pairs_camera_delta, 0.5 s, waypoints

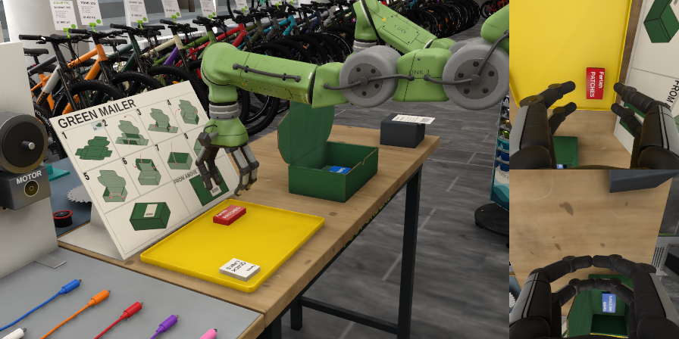R 290 -184 1528, -5 92 38, 85 24 -47, 0, tips 18 -8 130, 18 5 130, -18 7 130, -18 -6 130. L -57 32 1156, 3 94 34, -87 -14 47, 55, tips 19 36 146, 18 -36 146, -18 -36 146, -18 36 146. Base. Camera 1341, -4 -94 -34

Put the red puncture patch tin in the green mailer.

R: position x=+0 y=+0 z=+0 rotation rx=+0.0 ry=+0.0 rz=+0.1 grip=+1 thumb thumb_x=+0 thumb_y=+1 thumb_z=-1 index index_x=+0 index_y=-3 index_z=-2 middle middle_x=+0 middle_y=-3 middle_z=-1 ring ring_x=+0 ring_y=+2 ring_z=-1 | L: position x=+5 y=+59 z=+24 rotation rx=-0.1 ry=+0.5 rz=+0.1 grip=+1 thumb thumb_x=+0 thumb_y=-1 thumb_z=+0 index index_x=+0 index_y=-1 index_z=+0 middle middle_x=+0 middle_y=+0 middle_z=+0 ring ring_x=+0 ring_y=+0 ring_z=+0 | base forward=+0 left=+0 turn_left=+0.0
